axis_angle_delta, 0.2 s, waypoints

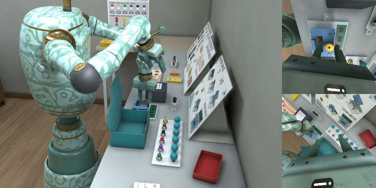R 442 -220 319, 37 37 -85, 71 -71 0, 60. L 405 -10 62, 0 0 -100, 93 -36 0, 37. Base. Camera 352 -1306 721, 2 90 -43, 100 -2 0

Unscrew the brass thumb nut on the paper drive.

right position: 0.0 0.0 0.0
left position: 0.0 0.0 0.1; rotation: 0.00 0.00 -1.00 29.0
base: 0.0 0.0 0.0
